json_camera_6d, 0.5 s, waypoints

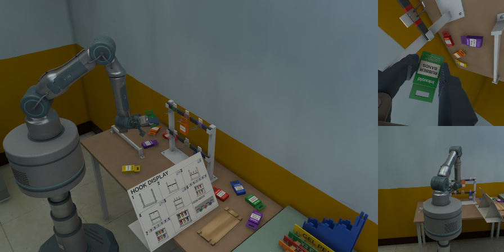R -233 -13 1842, 36 5 93, -91 24 34, 48. Base. Camera 1240, 1 -84 -55
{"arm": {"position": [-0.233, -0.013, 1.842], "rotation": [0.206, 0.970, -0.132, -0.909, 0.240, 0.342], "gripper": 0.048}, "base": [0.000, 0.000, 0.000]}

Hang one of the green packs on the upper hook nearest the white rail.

{"arm": {"position": [-0.196, -0.015, 1.779], "rotation": [-0.302, 0.946, 0.115, -0.735, -0.308, 0.604], "gripper": 0.045}, "base": [0.000, 0.000, 0.000]}
